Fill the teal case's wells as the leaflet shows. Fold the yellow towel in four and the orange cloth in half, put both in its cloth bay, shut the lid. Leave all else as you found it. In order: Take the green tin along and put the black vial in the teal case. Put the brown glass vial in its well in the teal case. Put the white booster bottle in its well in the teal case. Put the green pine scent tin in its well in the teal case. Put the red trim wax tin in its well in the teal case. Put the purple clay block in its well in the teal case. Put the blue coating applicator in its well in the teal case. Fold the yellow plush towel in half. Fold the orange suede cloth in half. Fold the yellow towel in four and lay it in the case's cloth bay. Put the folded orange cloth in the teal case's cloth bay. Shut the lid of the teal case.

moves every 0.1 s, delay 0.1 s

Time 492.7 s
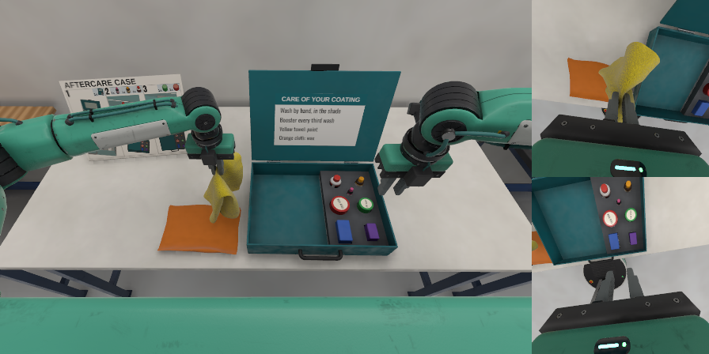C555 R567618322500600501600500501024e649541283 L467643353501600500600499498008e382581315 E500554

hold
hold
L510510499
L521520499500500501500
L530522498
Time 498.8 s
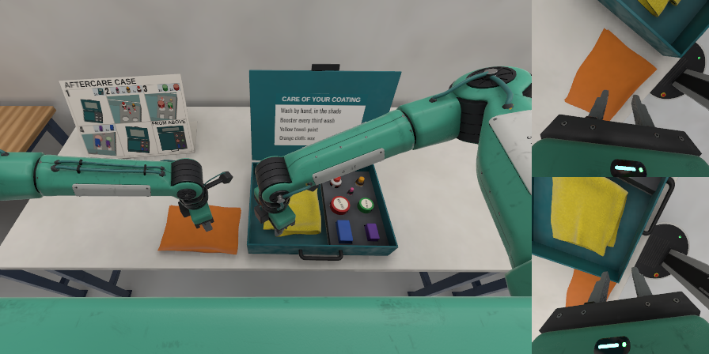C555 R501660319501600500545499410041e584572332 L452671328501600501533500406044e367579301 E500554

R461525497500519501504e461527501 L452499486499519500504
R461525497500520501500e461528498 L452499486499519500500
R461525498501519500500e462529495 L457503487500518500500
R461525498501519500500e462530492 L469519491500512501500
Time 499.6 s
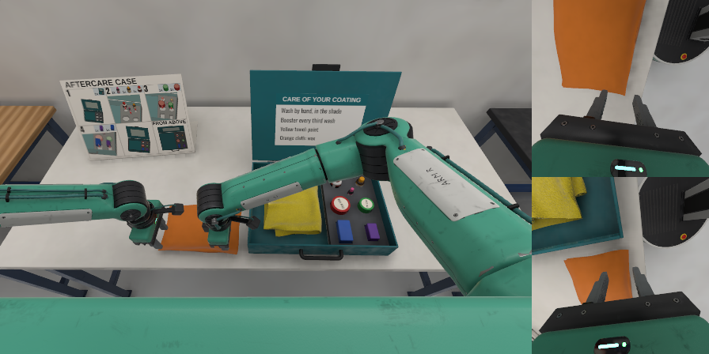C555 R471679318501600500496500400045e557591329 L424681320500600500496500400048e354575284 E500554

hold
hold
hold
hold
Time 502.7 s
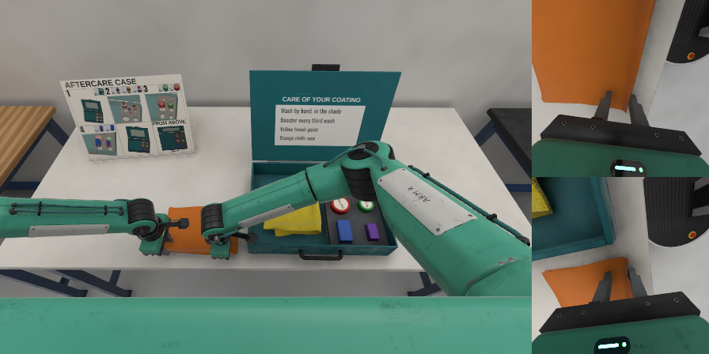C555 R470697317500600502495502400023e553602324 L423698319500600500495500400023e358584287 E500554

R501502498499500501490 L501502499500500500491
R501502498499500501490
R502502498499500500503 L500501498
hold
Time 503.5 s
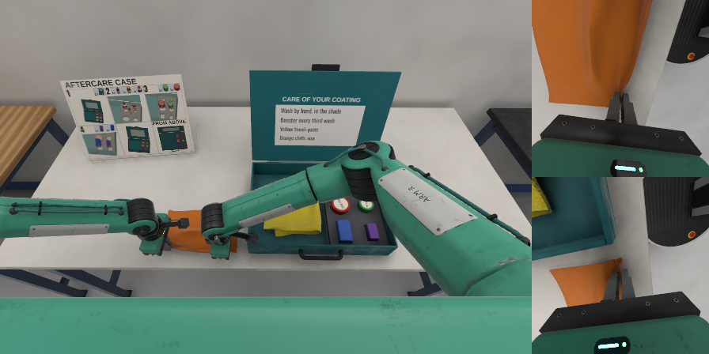C555 R470697317500600501495501400006e553602324 L423698320501600500495500400005e357584287 E500554

hold
L500501498
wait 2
L500502499
hold
L500501498500500500495
hold
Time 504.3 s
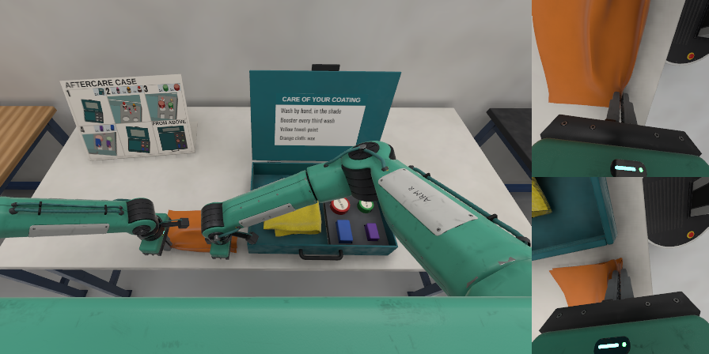C555 R470697317500600501495500400003e553602324 L423698320501600500495500400003e357584287 E500554

L500502499
hold
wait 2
R501482504 L501481503
R501461509 L502461508
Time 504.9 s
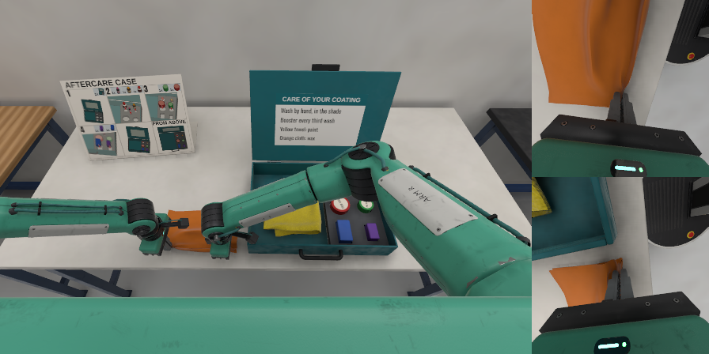C555 R470696317500600500495500400003e554600325 L423698319501600500495500400003e357583287 E500554

R500450511 L503450511
R500450510 L504449510
R500450509 L503450509e494477498
R500450510 L503450510
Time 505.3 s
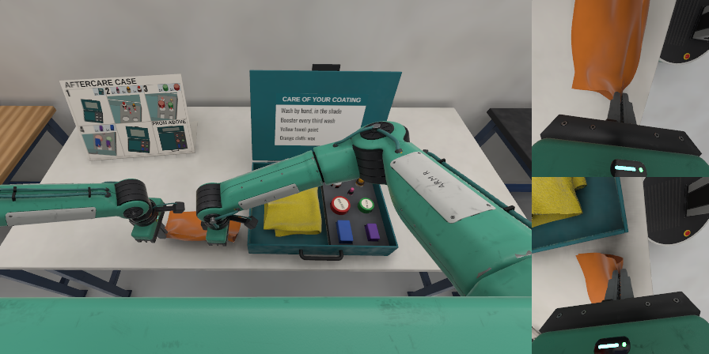C555 R470676322500600501495501400003e557588330 L424677324501600500495500400003e353573284 E500554

R500451511 L503450511
R500454510500501500500 L502454510
R501471505 L501472505
L501489501
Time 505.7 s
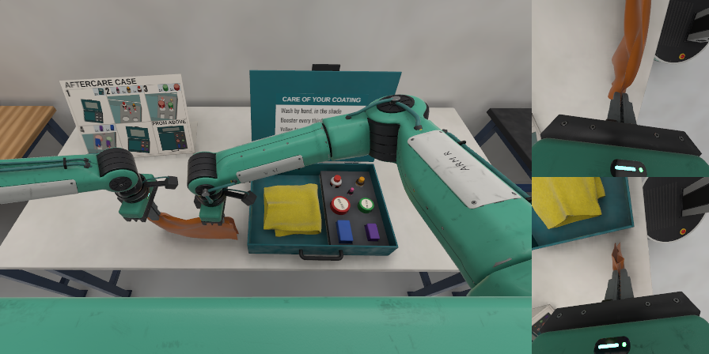C555 R469656326500600501494501400003e560578333 L424657329501600500495500400003e351566282 E500554

hold
hold
hold
R501499499
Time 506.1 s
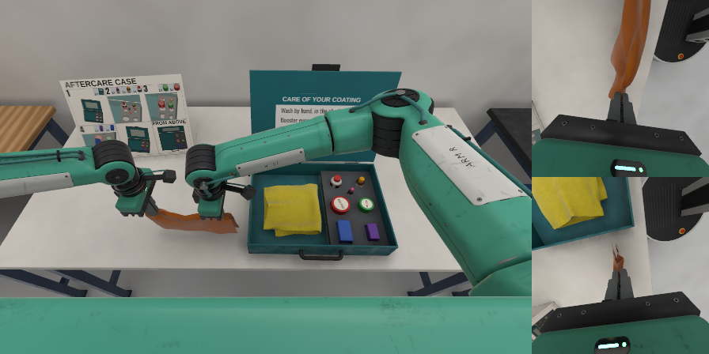C555 R470655326500600501494501400003e560578333 L424656329501600500495500400003e351566282 E500554

hold
hold
hold
hold
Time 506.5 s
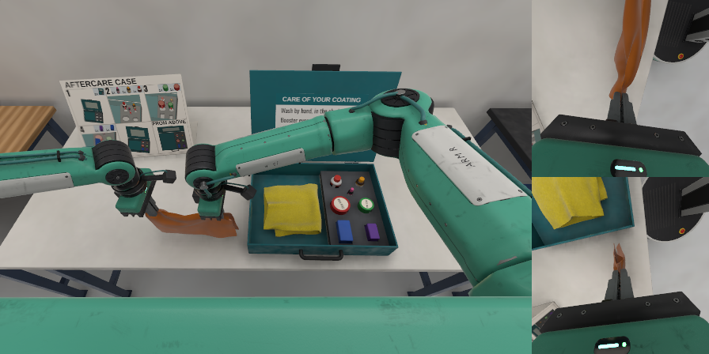C555 R469655326500600501494501400003e560578333 L424656329501600500495500400003e351566282 E500554

hold
hold
hold
hold
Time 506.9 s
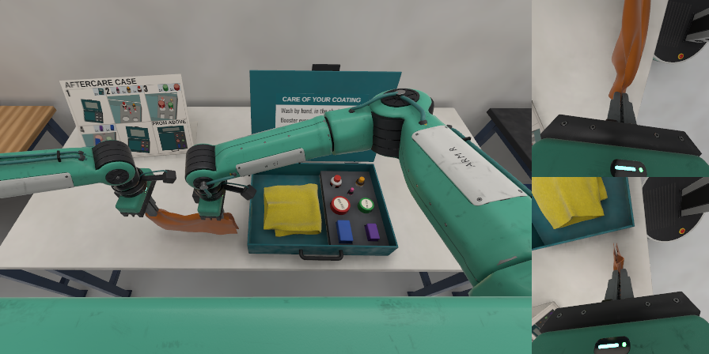C555 R469655326500600501494501400003e560578333 L424656329501600500495500400003e351566282 E500554

hold
hold
R505499510500492500500 L505499498500492501500
R509499521500484499500 L509498496500484500500
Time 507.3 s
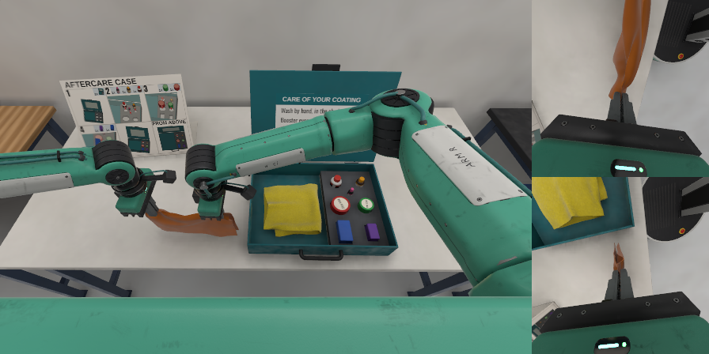C555 R470655327500600501496501400003e560578333 L424656329501600500496500400003e351567283 E500554

R510498527500481500500 L512498495500481500500
R509498526500480500500 L513498495500480500500
R507498525500480500500 L514498495500480500500e506501510
R506498524500481500500 L515499495500481500500
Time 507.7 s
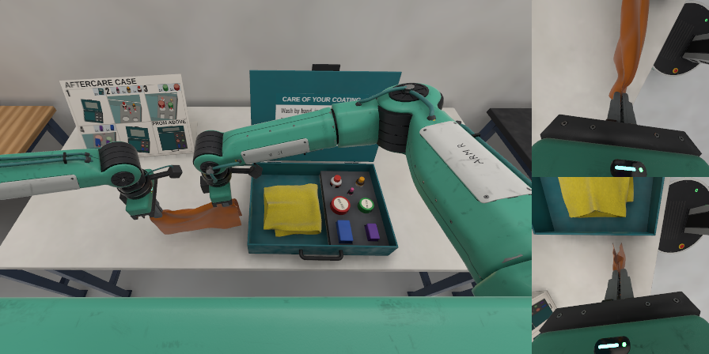C555 R473655338500600500524500403003e563575333 L429656327500600500525500403003e353568285 E500554

R505498524500481500500 L516498496501481500500
R504498524500481500500 L517498497500481500500
R503498524500480500500 L517498497500481500500
R502498523501480500500 L518499497500480500500
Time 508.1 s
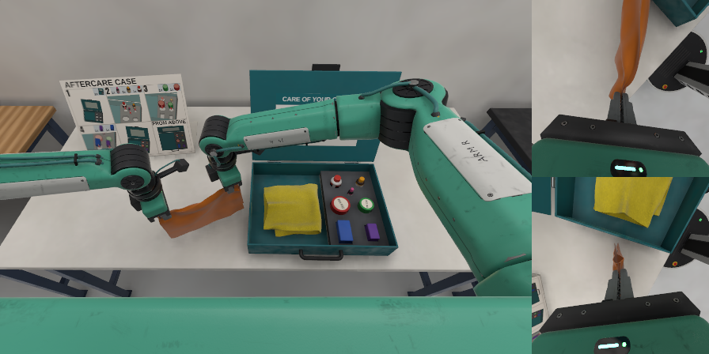C555 R474654349500600500550500414003e563574334 L436656326500600500551500414003e356570290 E500554

R502498522501481500500 L519499498500480500500
R501498521500481500500 L520498499500481500500
R500498520500481500500 L521498500501481500500
R499498519500480499500 L522499500501481500500
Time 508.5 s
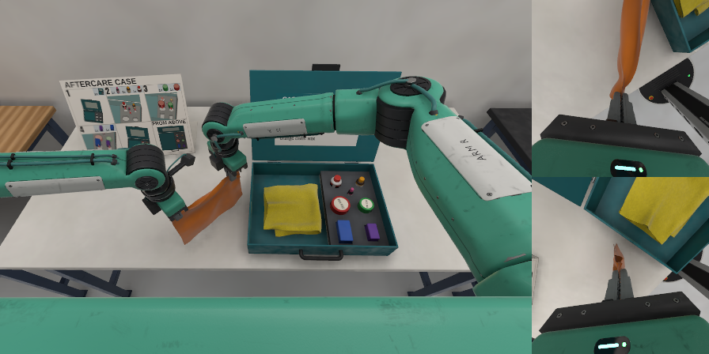C555 R475654359499600500573500432002e560573334 L444655326500600501574500432003e361574296 E500554

R498498518501480499500 L523499501500481500500e515507517
R497498518500481500500 L523498502500481499500e517506517
R497498517500481500500 L524498503500481499500e518507517
R497498516500481500500 L524498504500481500500
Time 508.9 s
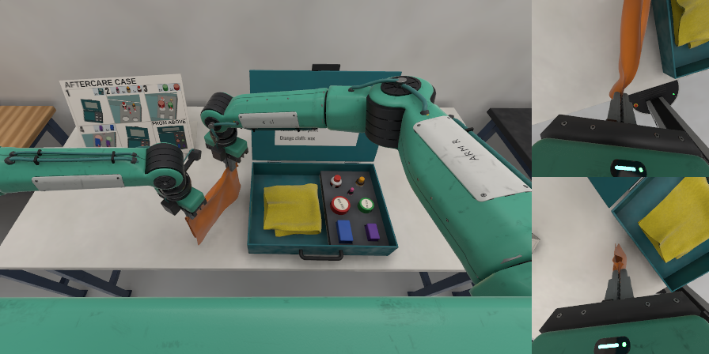C555 R473654367500600500590500456002e556573333 L453655327500600501590500456003e368576303 E500554

R497498514500481500500 L525499504500481500500
R497499512500481500500 L526499504501481500500
R497499509501481500500 L526499504501481500500
R500499507501482500500 L528499504500482500500
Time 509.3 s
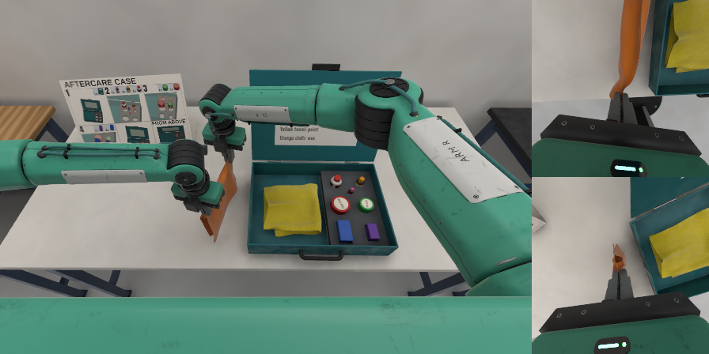C555 R471654374500600499599500483002e551573333 L464655329500600501599501483003e376581309 E500554

R517500506500488500500 L534501504500488500500
R536503505 L542503504e537510522
R546504503 L546504502e540508522
R548505499 L547505500e542509520
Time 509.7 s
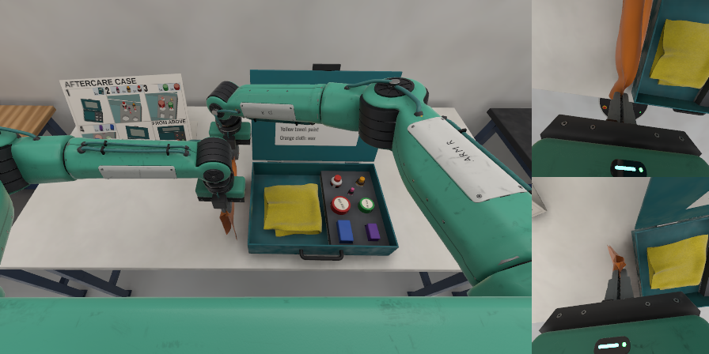C555 R481655376500600500600500497002e562573334 L480656331499600501600501497003e392585318 E500554

R545507497 L544508498
R543510497 L542511497
R540515497 L540515497
R538518497 L538518498
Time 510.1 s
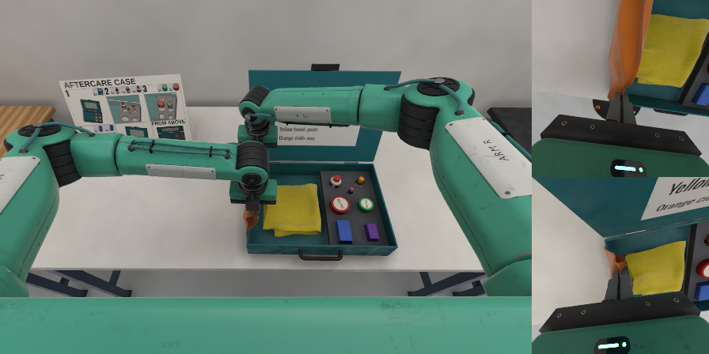C555 R499659376500600500600500497002e578574332 L498660331499600501600501497003e408591324 E500554

R536521498 L535521499e535514504
R534522498 L534523498e534514502
R533523498 L532523498e534515500
R532523498 L531523498e533515498
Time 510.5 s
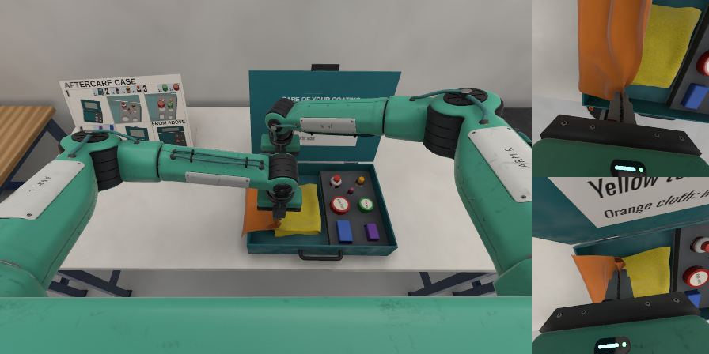C555 R514668375499600500600500497002e588578329 L512670330499600501600501497003e423598325 E500554

R530523498 L530523499e532514497
R528522498 L527523498
R525521499 L524522499
R523522498 L522522499
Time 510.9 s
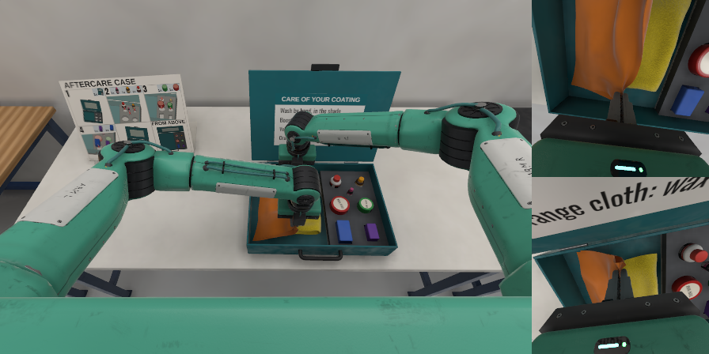C555 R526678375499600500600501496002e595582326 L525680330499600501600501497003e436604323 E500554

R522522498500499499500 L522522499
R520519498 L520520498
R512512499 L512512498
R504503499
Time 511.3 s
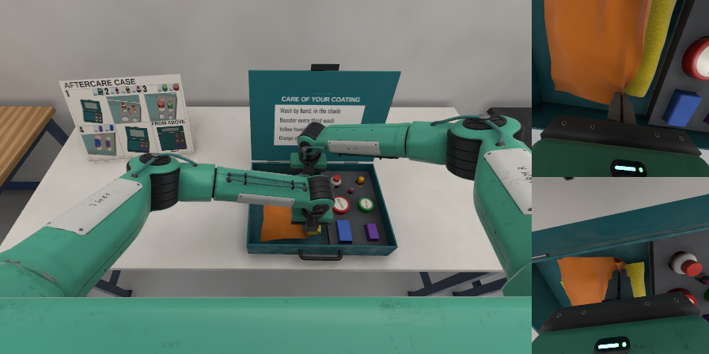C555 R536688375500600499600500497002e598586324 L534690330499600501600501497003e445608320 E500554

hold
hold
hold
hold
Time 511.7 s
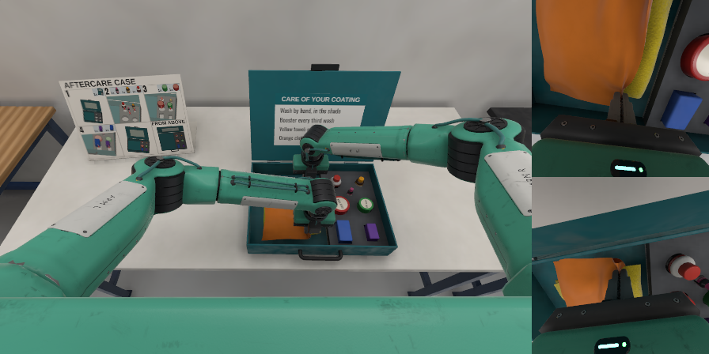C555 R536688375500600500600500497002e598586324 L534690330499600501600501497003e445608320 E500554

R499499499 L499499500
R498499499 L498499500
hold
hold
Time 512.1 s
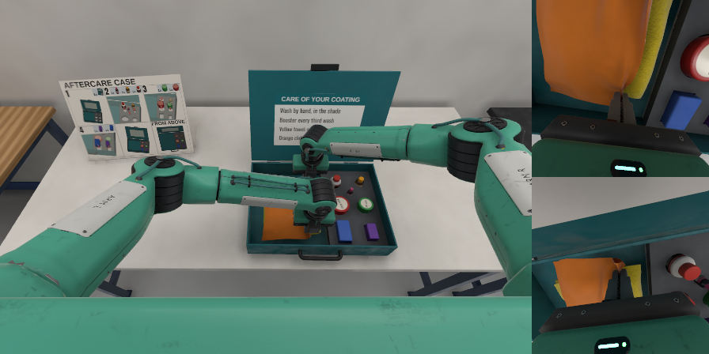C555 R536688375500600500600500497002e598586324 L534690330499600501600501497003e445608320 E500554

hold
hold
R499499499500500500522 L499500499500500500522
hold
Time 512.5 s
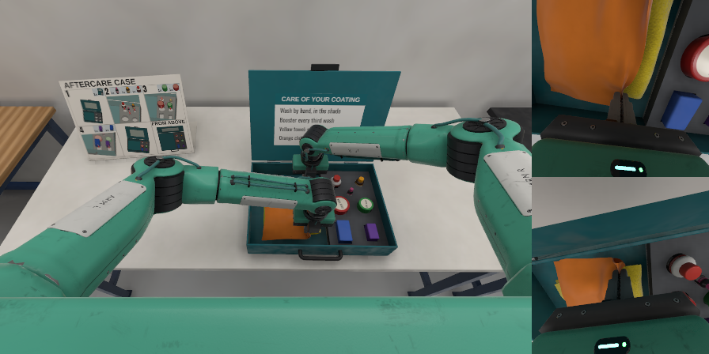C555 R536688375500600500600500497009e598586324 L534690330499600501600501497016e445608320 E500554

L499499498
hold
R500496498 L500496499
R505484498 L505483499e504491505
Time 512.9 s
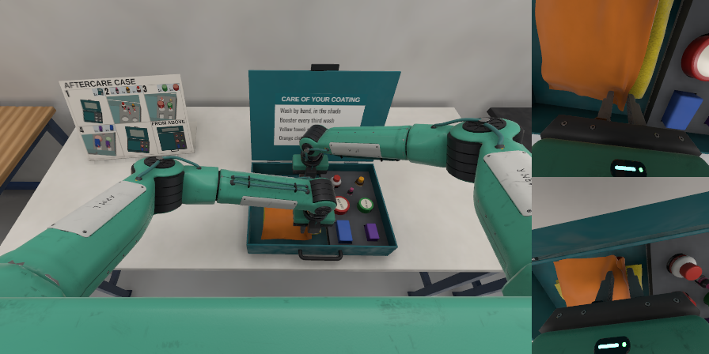C555 R536688375500600500600500497024e598586324 L534690330499600501600501497025e445608320 E500554

R510469499 L510468499e506484508
R510458500 L506457498e501481510
R506454501500500501510 L496454498500500500509e491480511
R502452508501500500500 L477460498e475482511
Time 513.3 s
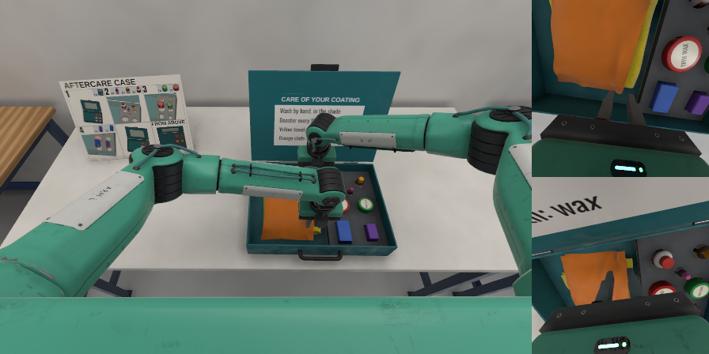C555 R539672375499600500600501497034e605577323 L536674330499600502600501497025e444601324 E500554

R501451516502500499510 L461467496499499500517e460485508
R500452520 L451473496e453486505
R500452522502500500511 L449474496500499500508
R502452522502500500500 L450475495
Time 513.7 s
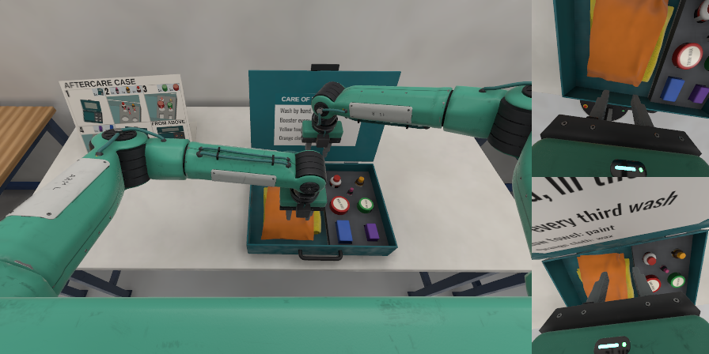C555 R540652383500600503600500497055e607567324 L518661328500600501600500498050e425594327 E500554

R503452521502500500510 L452476495500500500508
R502453521503501500500 L451476495e452483494
R501453521503500500511 L450476495499500501508e451482491
R501453522502500500500 L450475495e452481488
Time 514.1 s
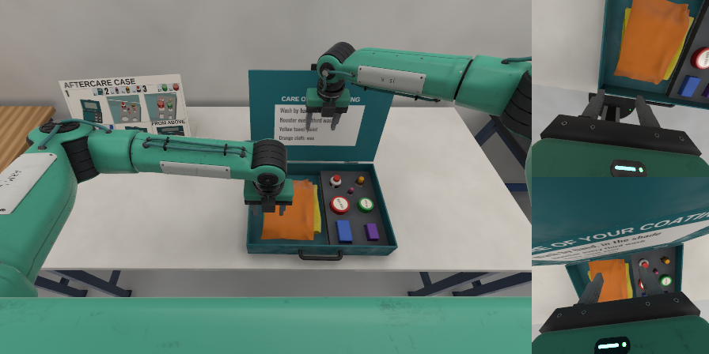C555 R541632393500600507600501497076e606557325 L497650327500600501600500498066e404587324 E500554

R501452522502500500510 L450475495499499500508e452481484
R501453521503500499500 L451476495e453481481
R502453521503500499511 L451476495499499501508
R502452521503500500500 L451475495
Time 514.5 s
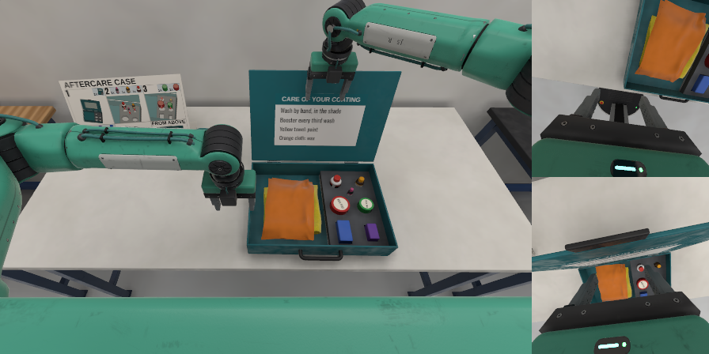C555 R542611403500600510600500498097e603549326 L476640325500600500600500499082e384579316 E500554

R503452521503500500510 L452475495500500500507
R503452521 L452475495500500500500
R501456519502500500500 L452476495500499500508
R501473512 L452476496e461479461
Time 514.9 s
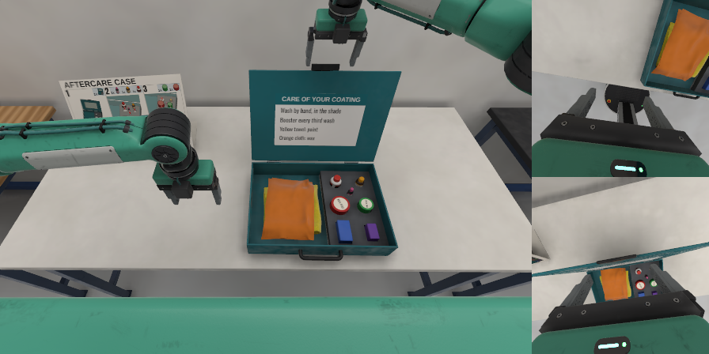C555 R543592413500599513600501498107e596541328 L455629324501600501600499500097e365571301 E500554

R501490504 L451475495499499501508e466479460
L452475495e468483457
L457477495e473484459
L473485496e485489475
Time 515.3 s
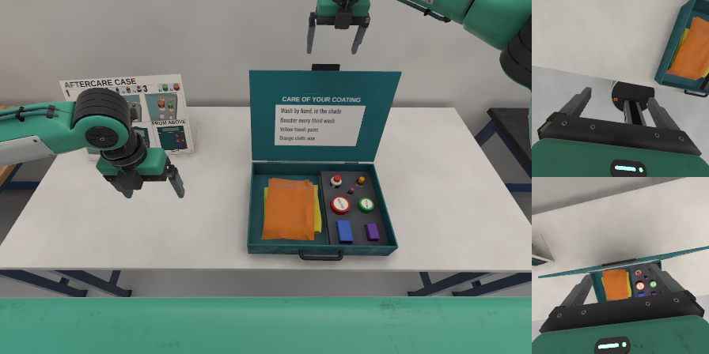C555 R543589414500599514600501498107e595540328 L435619322500600500600500501105e350563282 E500554

L491494498e496498493
hold
hold
hold
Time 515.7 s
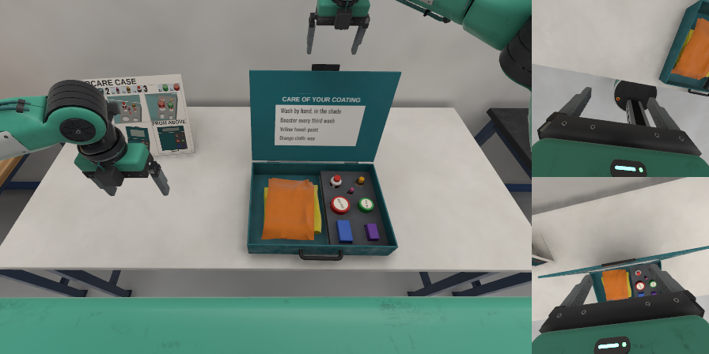C555 R543590414500599514600501498107e595540328 L432618322500600500600500501105e349562280 E500554

R501498497
hold
L502499498
hold
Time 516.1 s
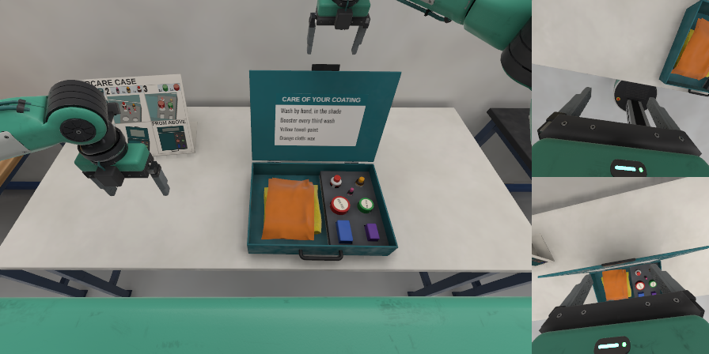C555 R543589414500599514600500498107e595540328 L433618322500600500600500501105e349562280 E500554

hold
hold
hold
R497513505
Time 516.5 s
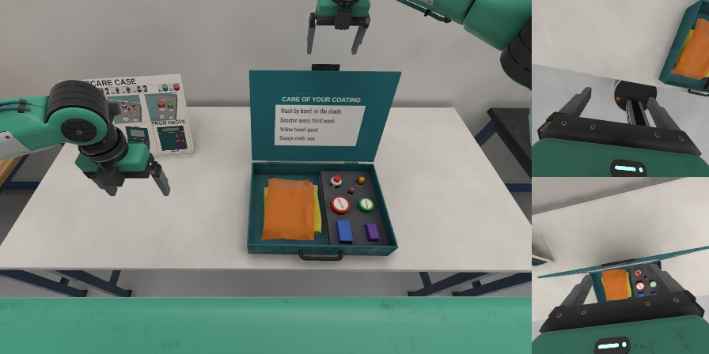C555 R543589414500599514600501498107e595540328 L433618322500600500600500501105e349562280 E500554

R494526511501501499500
R495529509
R499521503
R502512499
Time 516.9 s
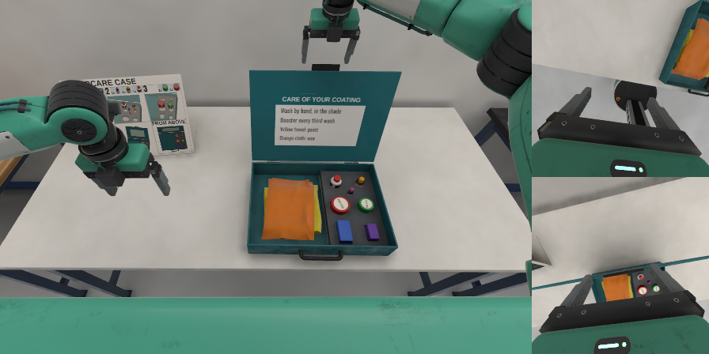C555 R541600418501599514600500497107e591545330 L433618322500600500600500501105e350562280 E500554

R503506497
R502502497
hold
hold
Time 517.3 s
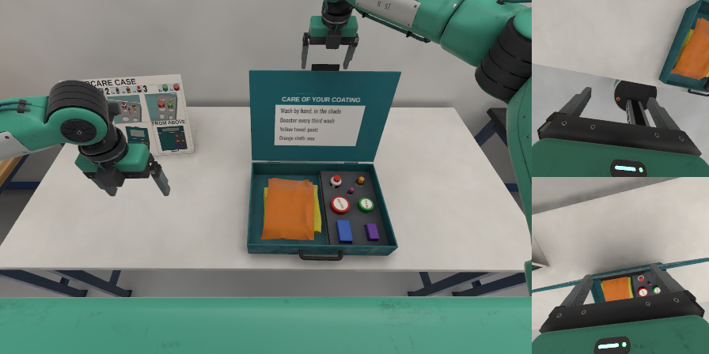C555 R542602418501599514600500497107e591546331 L433618322500600500600500501105e349562280 E500554

R501499499500500500467
R501499499
hold
hold
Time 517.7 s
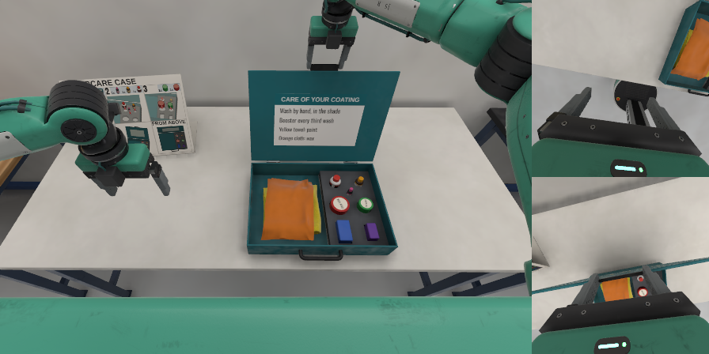C555 R542602418501599514600500497080e591546330 L433618322500600500600500501105e349562280 E500554

hold
R500498498500499500494
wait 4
R499493477497499501500e512494495
R498488455495499501500e527490490
R498489443493499501500e531490487
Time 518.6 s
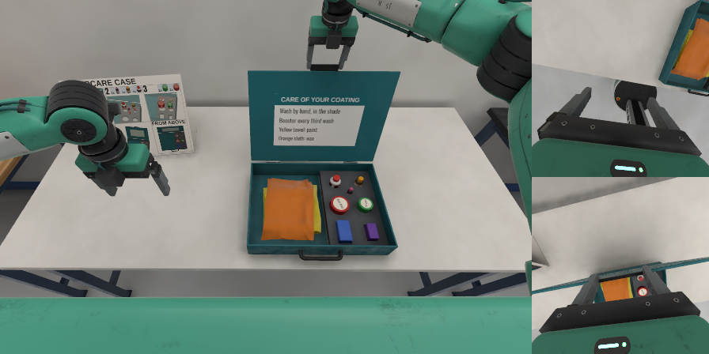C556 R542601412501599512600500496080e598543327 L433618322500600500600500501105e349562280 E500554

R498492443493498501500
R497496444492498500500
R497500445492498500500
R497504445492499500500
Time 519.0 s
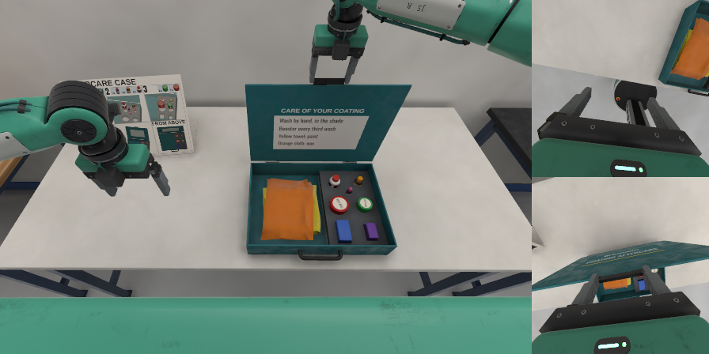C555 R541598389499600504600501497080e610541322 L433618322500600500600500501105e349562281 E500554

R497507444492499500500
R497511444493499500500e515502491
R497514446493500500500
R497518448494501500500
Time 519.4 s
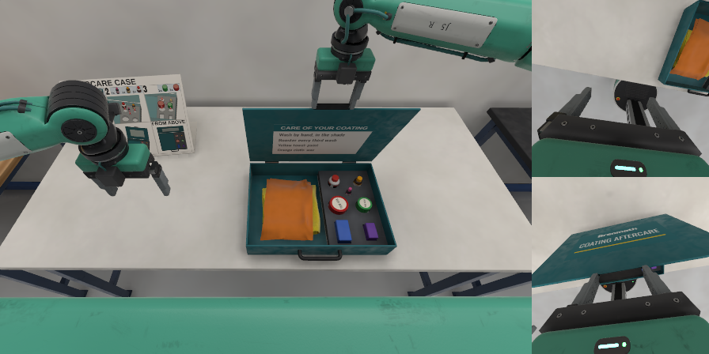C555 R540602366499600495600501498080e619542317 L433618322500600500600500501105e349562280 E500554

R498521450496500499500
R498524451
R497527453
R497530455e509513495
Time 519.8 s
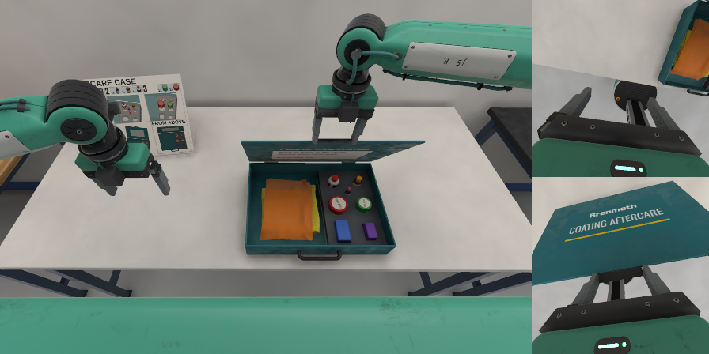C555 R540612346499600491600501498080e625547313 L433618322500600500600500501105e349562281 E500554

R498533457e505512497
R498535461
R498538464500500499500
R499540467503501500500
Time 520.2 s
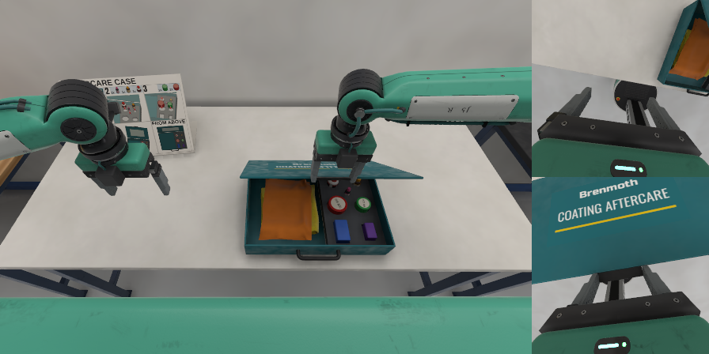C555 R539626329499600492600501498080e628554311 L433617322500600500600500501105e349562281 E500554

R500542470505500499500
R500545472505500499500
R500545475504500499500
R500546479504500499500e492527503
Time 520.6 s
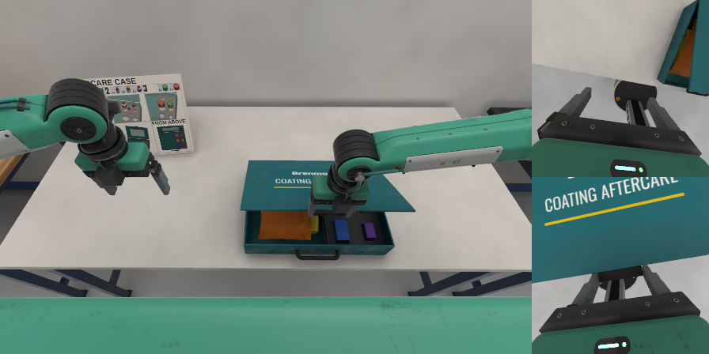C555 R539645317499600501600501498080e628565311 L433617322500600500600500501105e349562281 E500554

R500547482505500499500e490528503
R500545485505500499500
R500542488504501499500
R500535491502500500500
